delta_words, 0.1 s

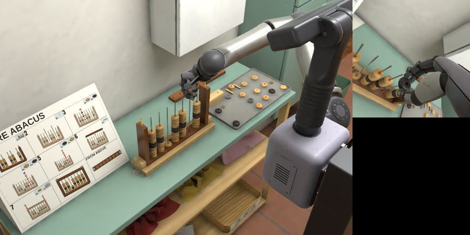R 41 842 1064, 1 100 0, -54 0 84, 21, tips 12 22 104, 20 56 105, 5 55 105, -8 35 50. Base. Camera 1086, 0 66 75, 100 0 0

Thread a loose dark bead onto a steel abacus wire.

R left 53 down 9 near 14 ccw 8 tipleft 1 close 15t501505499i500497499m500499500r500500500 B500500500
